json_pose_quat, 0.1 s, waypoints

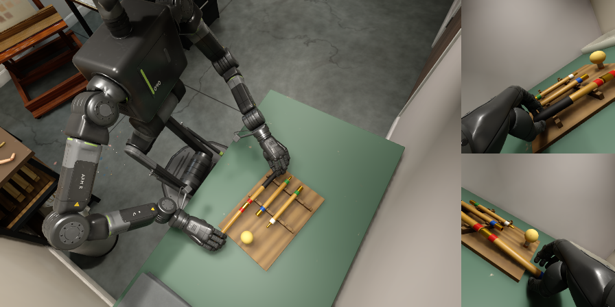R 374 -340 804, 46 10 -88, 88 -18 44, 31, tips 16 25 124, 21 71 125, 4 71 125, -13 71 122, -28 73 110. L 480 -32 821, 36 -38 -85, -78 37 -50, 14, tips 14 -32 124, 21 -62 127, 3 -60 126, -12 -48 117, -28 -55 110. Base. Camera 607 -461 1860, -28 37 -89, 90 42 -11
{"right": {"position": [0.374, -0.340, 0.804], "rotation": [0.115, 0.736, 0.631, 0.215], "gripper": 0.031, "thumb": [0.016, 0.025, 0.124], "index": [0.021, 0.071, 0.125], "middle": [0.004, 0.071, 0.125], "ring": [-0.013, 0.071, 0.122], "little": [-0.028, 0.073, 0.110]}, "left": {"position": [0.480, -0.032, 0.821], "rotation": [0.060, -0.493, 0.826, -0.267], "gripper": 0.014, "thumb": [0.014, -0.032, 0.124], "index": [0.021, -0.062, 0.127], "middle": [0.003, -0.060, 0.126], "ring": [-0.012, -0.048, 0.117], "little": [-0.028, -0.055, 0.110]}, "base": [0.000, 0.000, 0.000]}

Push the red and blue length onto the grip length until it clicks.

{"right": {"position": [0.372, -0.349, 0.799], "rotation": [0.113, 0.736, 0.632, 0.214], "gripper": 0.032, "thumb": [0.015, 0.023, 0.125], "index": [0.021, 0.070, 0.125]}, "left": {"position": [0.479, -0.032, 0.821], "rotation": [0.065, -0.494, 0.824, -0.270], "gripper": 0.000, "thumb": [0.018, -0.059, 0.113], "index": [0.020, -0.046, 0.121], "middle": [0.004, -0.051, 0.122]}}
